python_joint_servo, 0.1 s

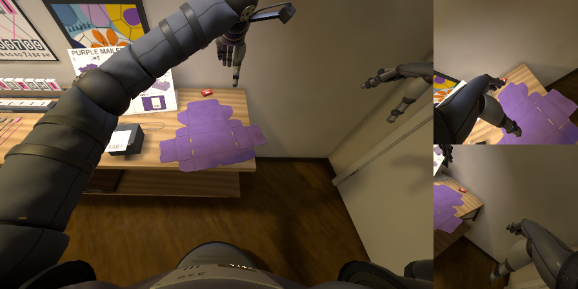R joints 43 99 -29 111 97 -53 12, 486 -435 1093, 18 11 -98, 97 12 19, 96, tips 15 -12 123, 21 106 124, 4 106 125, -13 107 122, -28 104 102. L joints 91 3 -65 75 49 -99 61, 616 -53 1101, 0 0 -100, -100 0 0, 96, tips 15 12 123, 21 -106 124, 4 -106 125, -13 -107 122, -28 -104 102. Torso joints 658. Base. Head 0 52. Camera 125 -1 1363, 62 0 -79, 0 -100 0
right.servo_j([0.751, 1.723, -0.508, 1.939, 1.692, -0.922, 0.210])
right.gripper.move(0.096)
right.move_thumb(0.015, -0.012, 0.123)
right.move_index(0.021, 0.106, 0.124)
right.move_middle(0.004, 0.106, 0.125)
right.move_ring(-0.013, 0.107, 0.122)
right.move_little(-0.028, 0.104, 0.102)
left.servo_j([1.582, 0.051, -1.136, 1.310, 0.850, -1.719, 1.059])
left.gripper.move(0.096)
left.move_thumb(0.015, 0.012, 0.123)
left.move_index(0.021, -0.106, 0.124)
left.move_middle(0.004, -0.106, 0.125)
left.move_ring(-0.013, -0.107, 0.122)
left.move_little(-0.028, -0.104, 0.102)
torso.move(0.658)
base.move(0.000, 0.000, 0.000)
head.move(0.001, 0.908)

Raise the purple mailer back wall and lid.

right.servo_j([0.778, 1.560, -0.529, 1.851, 1.603, -0.918, 0.161])
left.servo_j([1.582, 0.051, -1.136, 1.308, 0.851, -1.719, 1.058])
head.move(-0.001, 0.908)
